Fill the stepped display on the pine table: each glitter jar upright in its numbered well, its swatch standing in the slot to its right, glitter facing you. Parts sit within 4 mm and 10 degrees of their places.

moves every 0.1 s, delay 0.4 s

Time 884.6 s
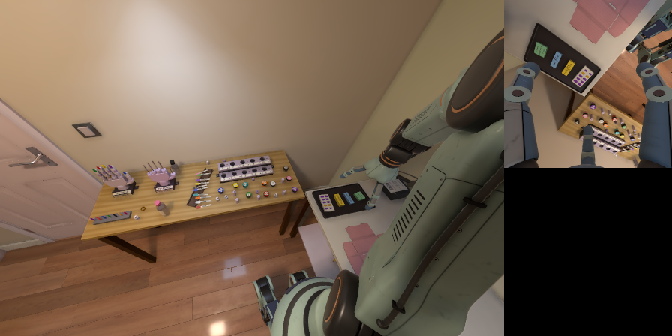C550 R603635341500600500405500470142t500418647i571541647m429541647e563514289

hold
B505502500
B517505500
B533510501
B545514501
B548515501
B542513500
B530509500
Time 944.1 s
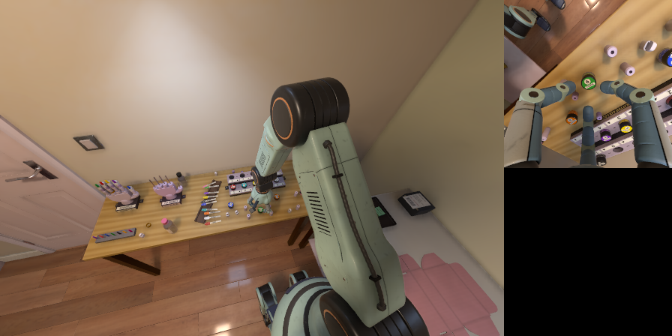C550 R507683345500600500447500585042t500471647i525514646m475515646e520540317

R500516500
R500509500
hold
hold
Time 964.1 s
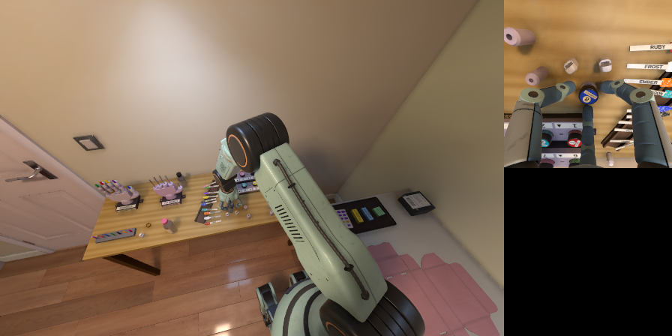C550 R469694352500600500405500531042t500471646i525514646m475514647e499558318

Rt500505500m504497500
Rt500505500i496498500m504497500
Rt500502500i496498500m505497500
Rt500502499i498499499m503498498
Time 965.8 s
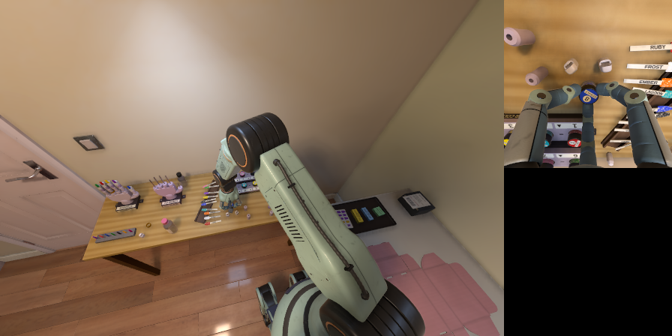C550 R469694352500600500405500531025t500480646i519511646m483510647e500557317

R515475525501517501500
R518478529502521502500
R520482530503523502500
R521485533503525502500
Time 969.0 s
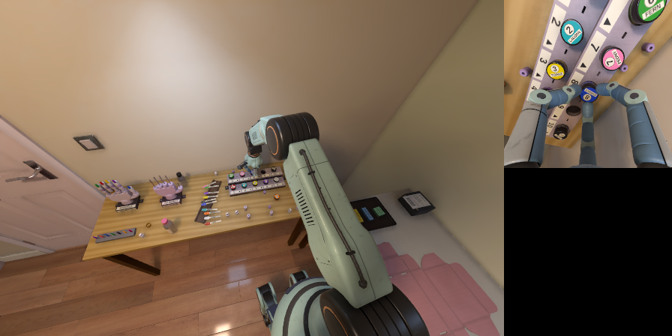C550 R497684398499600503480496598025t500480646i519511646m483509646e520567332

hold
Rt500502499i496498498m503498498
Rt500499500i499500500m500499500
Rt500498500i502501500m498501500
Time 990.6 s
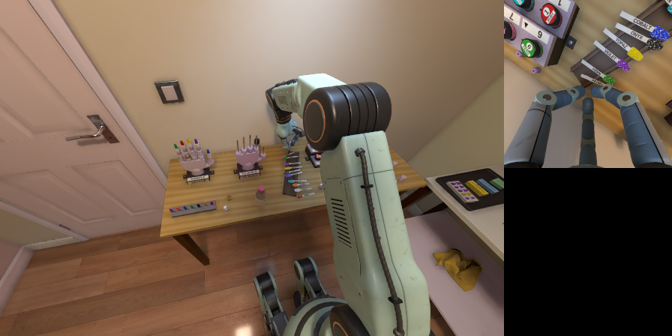C550 R538632396530595506407531482011t500486646i511507646m489507646e534539313

R506517486500502500500
R504518490500502500500
R502517494
R501513497
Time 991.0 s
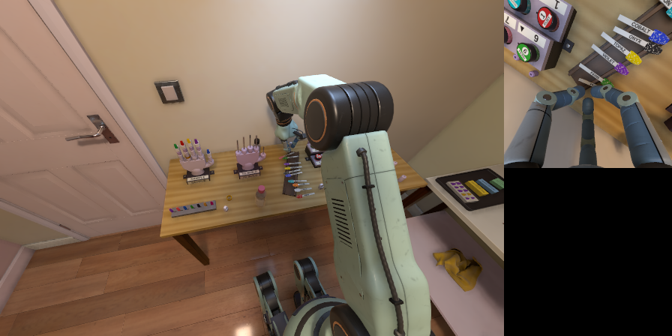C550 R539635393530595505406531483011t500486646i511507646m489507646e535538312

R500508499
R500504500
hold
hold
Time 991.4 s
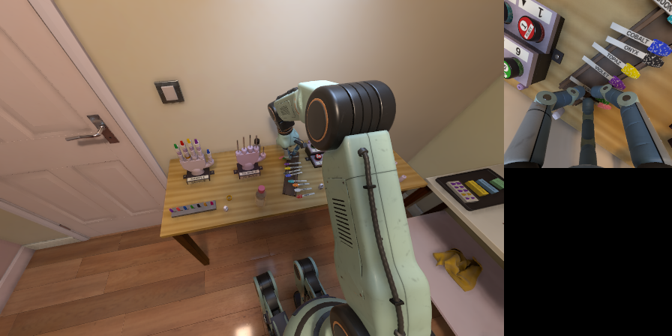C550 R540642389530595505406531484011t500486646i511507647m489507646e535539312

Rt500504500i496497500m504498500
hold
Rt500504500i496497500m504498500
Rt500504500i495497500m504497500
Rt500504500i495498500m504497500
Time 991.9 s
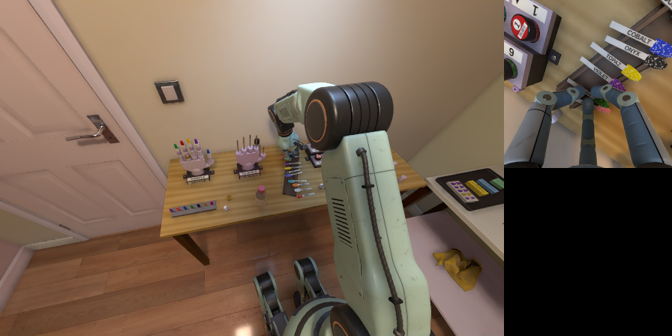C550 R540643389530595505406531484011t500486646i511507647m489507646e535539313

Rt500505500
Rt500503498i495498497m504498497
Rt500503498i494497496m505497497
hold
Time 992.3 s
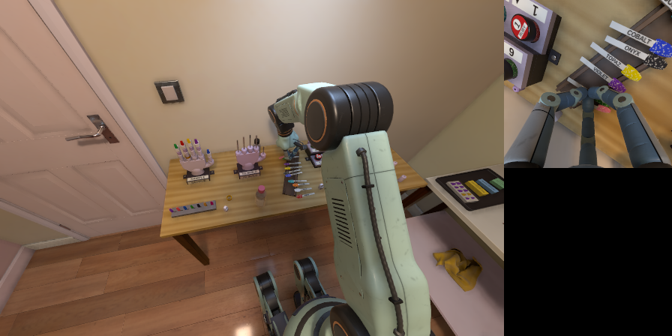C550 R540643389530595505406531484002t500491646i507504647m493504647e535539313

Rt500503498m506497497
hold
hold
R500496500
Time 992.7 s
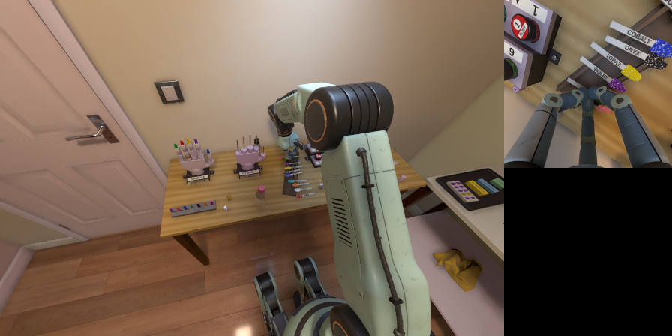C550 R540643389530595505406531484000t500492647i507503647m493504647e535539313

R501491501501502501500
R505482501503507506500
R510475502504513511500
R516473503506520517500
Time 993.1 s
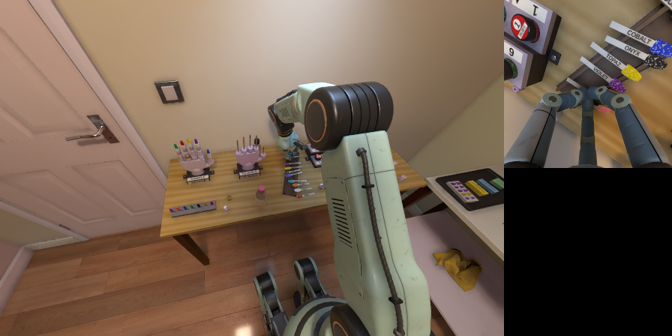C550 R540643389530595505406531484000t500492646i507503647m493504647e535539312

R521474504508526523500
R526476505509529525500
R528479506509530525500
R528482507509530524500
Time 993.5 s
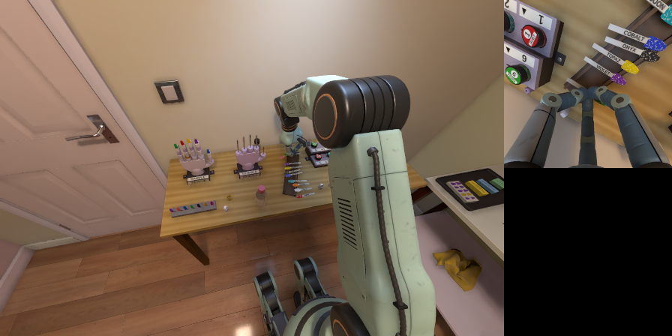C550 R543635390520598506402520499000t500492646i507503647m493504647e540533309

R530484507509531524500
R531487507508531524500
R532490508508532524500
R531495509508531522500
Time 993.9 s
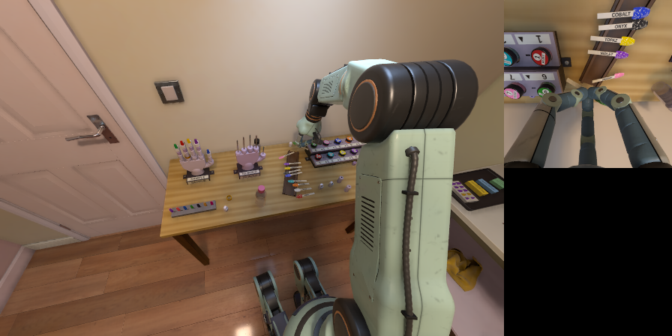C550 R553625393488598517411482541000t500492646i507503647m493503647e551527303

R530500510508531521500
R527507511506528520500
R523512511505524518500
R517513509503518513500
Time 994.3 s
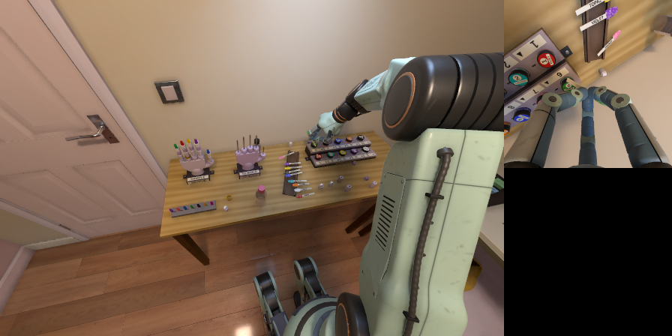C550 R566619397468587539451450571000t500492646i507503647m493503647e559525300

R509510505502511507500
R503505503501505503500
R501501501500501501500
R500500500
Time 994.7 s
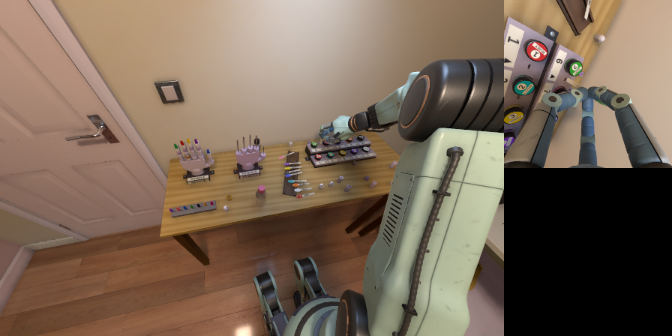C550 R577623402465573559497437577000t500492646i507503647m493503647e565528302

hold
hold
hold
hold
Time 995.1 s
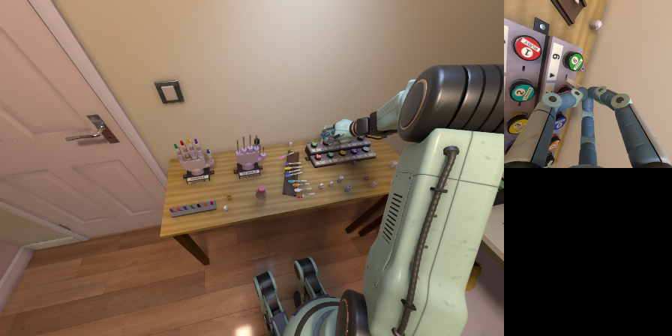C550 R579624404466571561505436577000t500492646i507503647m493503647e566529303

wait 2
R499504502500501502500
R498507503500502503500
R499507503
R500505502
R501503502
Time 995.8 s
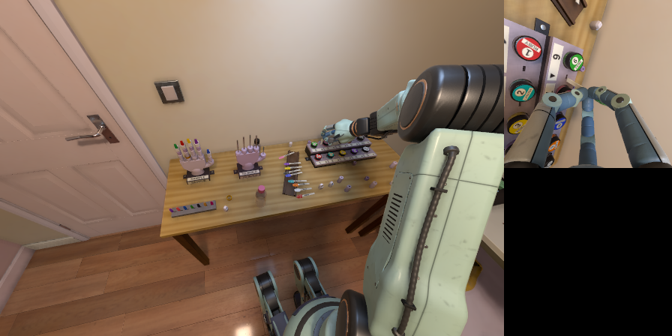C550 R578625404466571561506436577000t500492646i507503647m493503647e566529304

R501502502
R501502502
R500502501501501500500
R500502499506502500500
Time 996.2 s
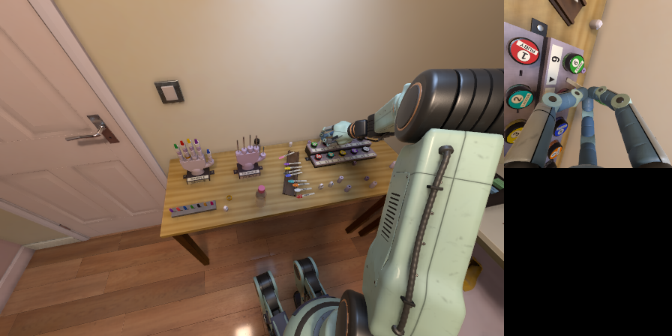C550 R578627405465570562508437577000t500492646i507503647m493503647e566531305

R500502495512503499500
R499501492514503496500
R498501491512502493500
R497502490508501491500
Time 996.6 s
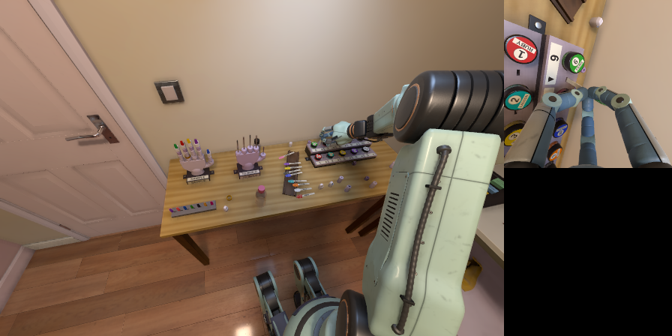C550 R578628405466568565509434574000t500492646i507503647m493503647e567531305

R496503490504500489500
R496504492502500490500
R496505494501500492500
R498504496501500495500
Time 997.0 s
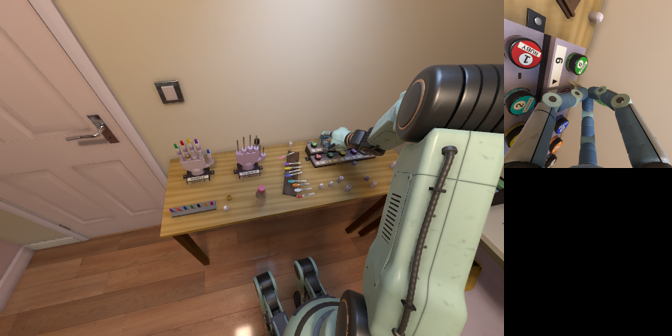C550 R578628402474558577505421562000t500492646i507503647m493503647e564528303

R499504498
R500503499500500499500
hold
hold
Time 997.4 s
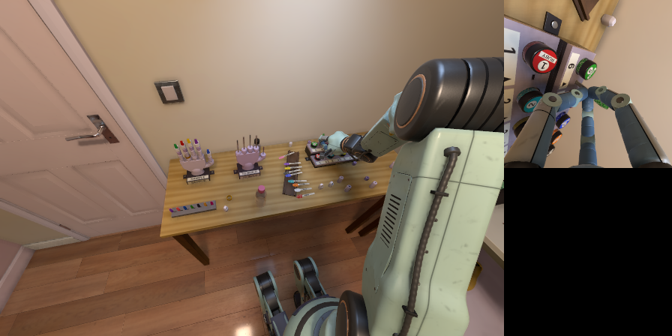C550 R577630399481559578495420559000t500492646i507503647m493503647e561526301

hold
Rt500501499i497499498m503499498
Rt500497500i502502499m498502499
Rt500494500i505504499m495504499
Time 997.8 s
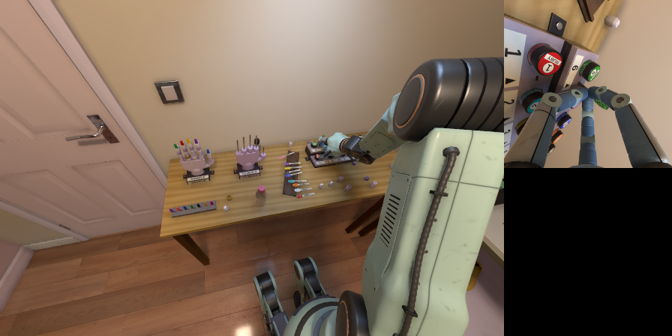C550 R577631399481559578494420559000t500492646i507503647m493503647e561527302

Ri505504500
hold
hold
hold
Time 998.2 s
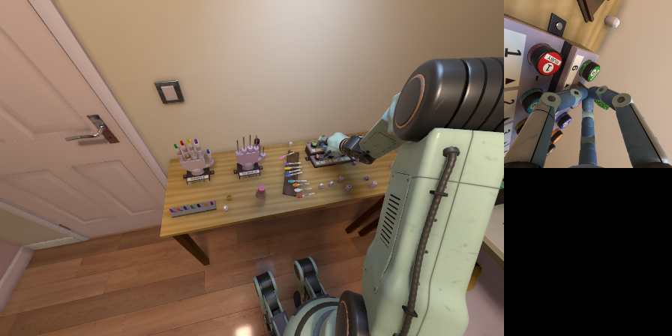C550 R577631399481559578495420559004t500489646i508505646m492505646e561527302

hold
R500497497
R500493493500499500500
R498486489499496499500
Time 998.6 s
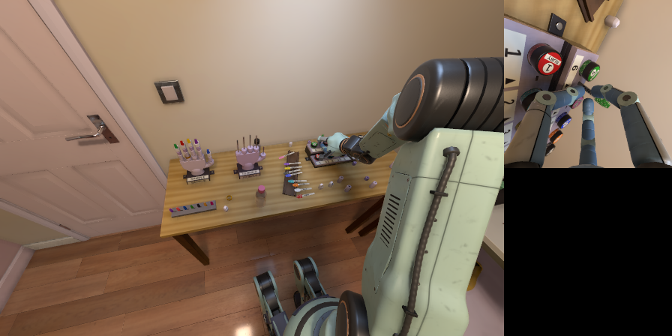C550 R577631399481559578495420559012t500486646i512507647m488507646e561527302

R494481488499491498500t500501500i498499499m500499500
R485479490497481495500i500499500
R477482495495472492500
R473486499493467489500
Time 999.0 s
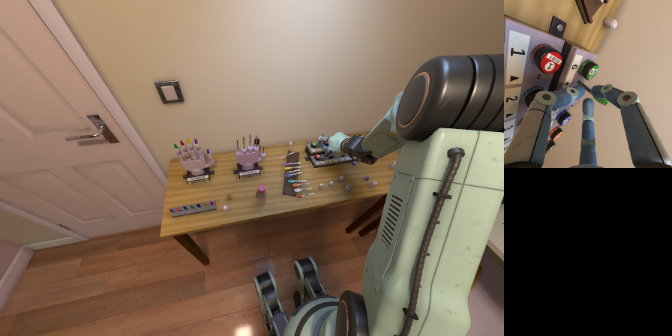C550 R576628396480560578493420560012t500486646i512507647m488507646e561524299

R471491502491466487500
R470495504489467484500
R472499505489470482500
R473502505489472480500
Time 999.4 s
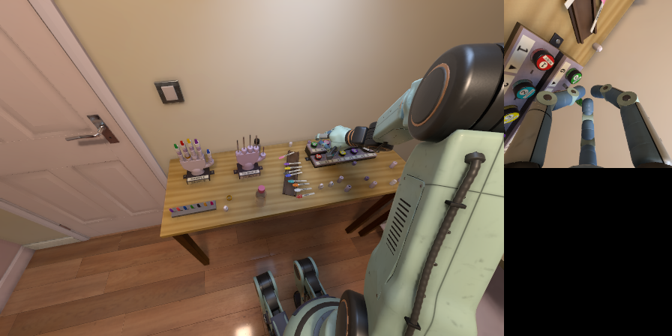C550 R567620393461567563462426556011t500487646i512506647m488507646e560521296

R473504506490474478500
R473506507490476476500
R473507507490477474500
R474509507492479472500
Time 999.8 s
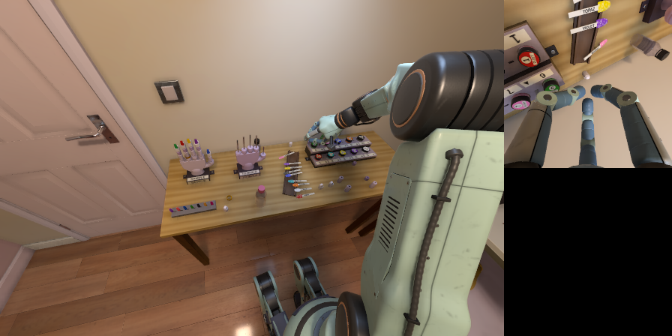C550 R554620394460586531423450539011t500487646i512506647m488506646e556525301

R474511507494480471500
R474513507495482468500
R475514507496484467500
R477516507498486468500
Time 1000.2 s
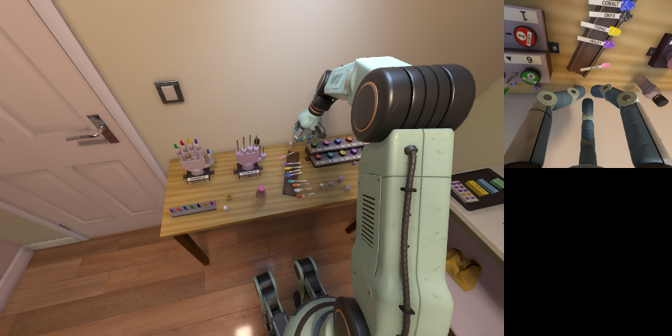C550 R544623396489599508401488512011t500487646i512506647m488506646e547532308

R481518506500488472500
R487516505500491480500
R493510503500495489500
R498506501
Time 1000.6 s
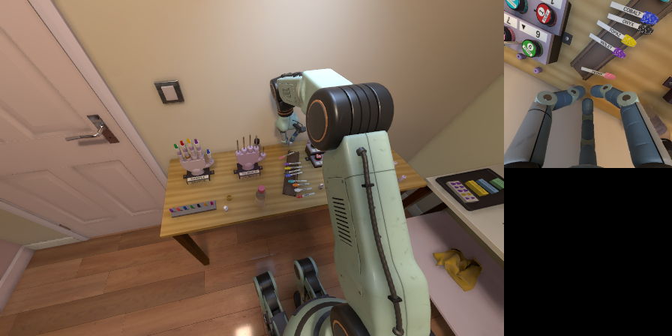C550 R534629399534594505407534488011t500487646i512506647m488506646e532543315

hold
hold
hold
hold
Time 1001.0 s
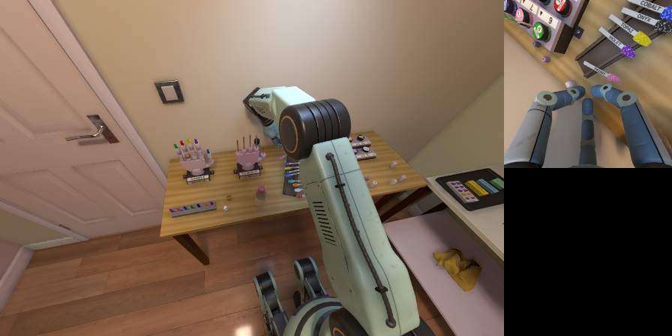C550 R531633400551586509417552480011t500487646i512506647m488506646e525549317

hold
hold
R501500500
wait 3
R502504496499498499500
R505508492498497499500
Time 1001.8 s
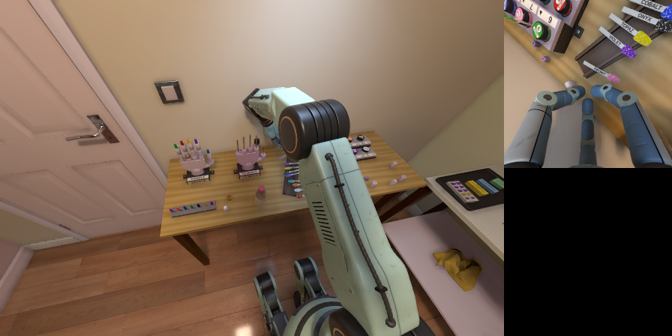C550 R531634400551586509417552480011t500487646i512506647m488506646e525549317

R508512487497495499500
R509515485496494499500
R507517488496496499500
R504517494498498500500
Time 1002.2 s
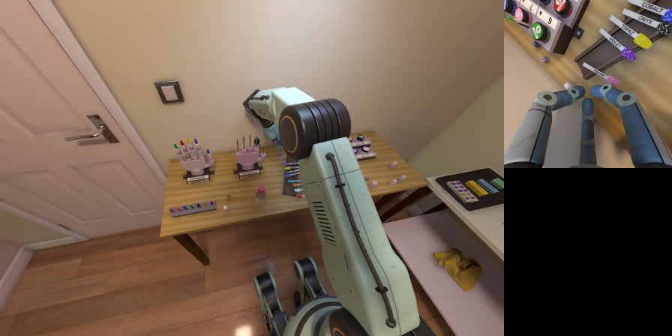C550 R532635399551585509418552477011t500487646i512506647m488506646e525548317

R502513498499499500500
R500508499
R499504500
R500502500
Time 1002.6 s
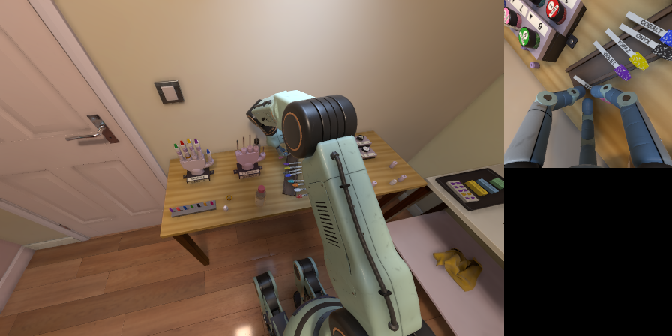C550 R535642394552585509420552470011t500487646i512506647m488506646e526547316

hold
Rt500504500i495498500m504498500
hold
Rt500505500i495497499m504498500
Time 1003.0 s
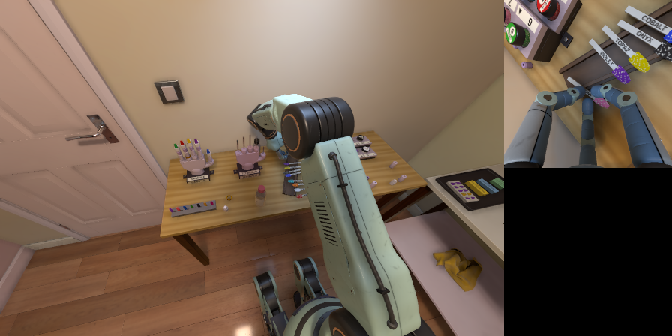C550 R535645393552585509420552469011t500487646i512506647m488506646e526548317

Rt500505500i495497499m504498500
Rt500504500i496497500m504498500
Rt500504500i496498500m505498500
Rt500504498i495497497m505498497
Rt500506497i493496496m506497496
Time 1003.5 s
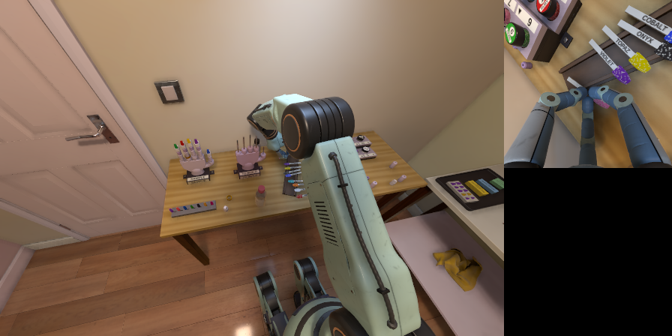C550 R535645394552585509420552469002t500491646i508504647m492504646e526548317

Rm507497496
hold
hold
R500498500
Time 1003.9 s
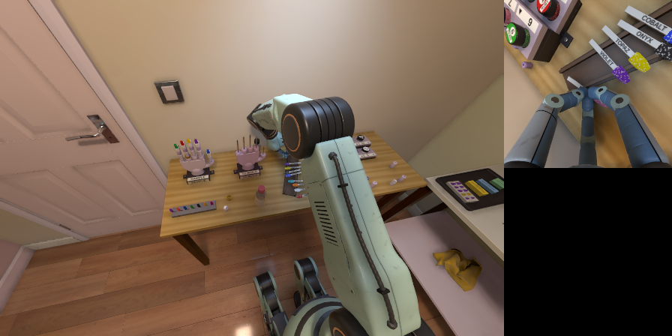C550 R535644394552585509420552469000t500493647i507504648m493504647e526548317

R500495500
R500490500
R500488500i494497497
R500489500t500505498
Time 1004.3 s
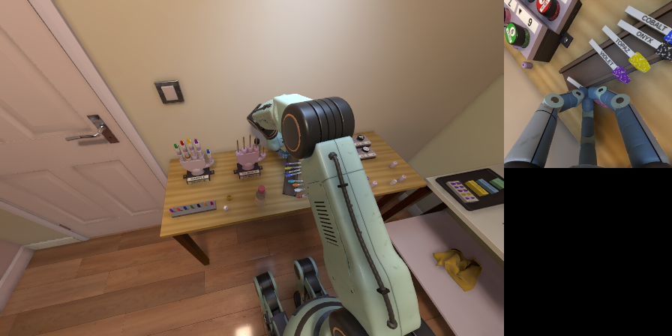C550 R535644394552585509420552469000t500493647i506504647m493504647e526547316

R500493500
R500496500
hold
Rm506496497
